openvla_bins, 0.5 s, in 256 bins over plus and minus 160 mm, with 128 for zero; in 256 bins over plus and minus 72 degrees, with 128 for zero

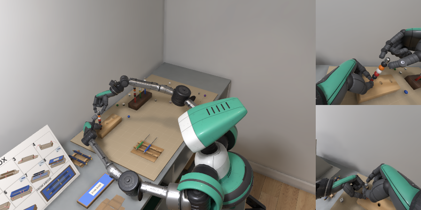R -330 35 1525, -23 97 3, -93 -22 30, 8, tips 15 30 124, 15 64 126, 7 42 73, -10 39 65, -22 41 58. L -339 118 1570, 44 0 90, 86 31 -42, 0, tips 16 -36 124, 17 -54 126, 7 -45 62, -10 -43 56, -22 -41 51. Base. Camera 1092, 1 -81 -58

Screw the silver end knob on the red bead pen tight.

128 126 128 129 130 129 0 128 133 128 129 120 128 128 129 129 128 128 128 129 127 129 128 128 128 128 128 128 0 128 128 128 128 128 128 128 128 128 128 128 128 128 128 128 128 128 128
